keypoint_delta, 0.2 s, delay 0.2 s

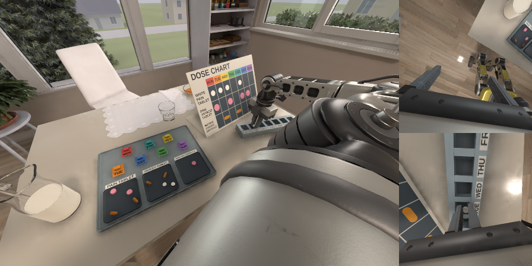R 270 434 479, 0 100 0, 49 0 -87, 13. L -360 126 -210, 0 100 0, 67 0 74, 110. Base. Head -48 46. Camera 1234, 0 72 70, 100 0 0

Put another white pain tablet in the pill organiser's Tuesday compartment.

R500500500493501513507501486 L500500500 B500500500
